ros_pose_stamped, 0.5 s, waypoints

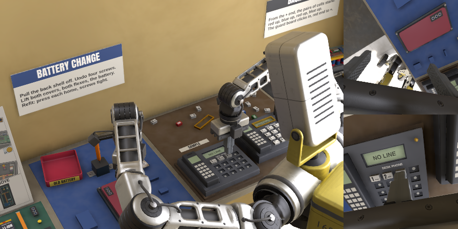R 355 -103 60, 0 0 -100, -34 -94 0, 0. L 410 280 186, 0 0 -100, 45 -89 0, 110. Base. Camera -405 1052 1235, 52 -61 -60, -77 -64 -1
right_pose: {position: {x: 0.3553, y: -0.1034, z: 0.0599}, orientation: {x: 0.985, y: -0.174, z: 0.000, w: 0.002}}
right_gripper: {position: 0.0000}
left_pose: {position: {x: 0.4097, y: 0.2797, z: 0.1865}, orientation: {x: 0.973, y: 0.231, z: 0.001, w: 0.001}}
left_gripper: {position: 0.1100}
base: {forward: 0.0000, left: 0.0000, turn_left: 0.000}

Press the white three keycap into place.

right_pose: {position: {x: 0.3552, y: -0.1043, z: 0.0319}, orientation: {x: 0.985, y: -0.174, z: 0.000, w: 0.002}}
left_pose: {position: {x: 0.4097, y: 0.2797, z: 0.1864}, orientation: {x: 0.973, y: 0.231, z: 0.001, w: 0.001}}
base: {forward: -0.0001, left: 0.0000, turn_left: 0.000}
